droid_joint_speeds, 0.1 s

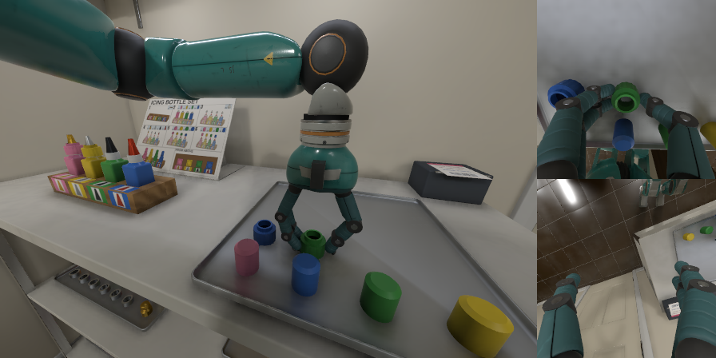R joints -16 141 45 87 -44 97 117, 398 -316 367, 1 0 -100, 0 100 0, 126, tips 0 -75 146, 12 74 147, -12 74 147. L joints 76 56 -67 116 -100 88 3, 401 148 24, 1 0 -100, 31 -95 1, 32, tips 0 26 146, 12 -24 147, -12 -24 147. Torso joints 474. Base. Head 39 20. Camera 180 59 206, 73 59 -34, 63 -78 0

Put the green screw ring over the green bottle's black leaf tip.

[0.00, 0.00, 0.00, 0.00, 0.00, 0.00, 0.00, 0.00, 0.000, 0.000, 0.000, 0.000, 0.000, 0.000, 0.000, 0.000, 0.000, 0.00, 0.00, 0.00, 0.00, 0.00, 0.00, 0.00, 0.88, 0.000, -0.057, -0.025, 0.000, 0.045, -0.014, 0.000, 0.045, -0.014, 0.000, 0.000, 0.000, 0.00, 0.00, 0.00]
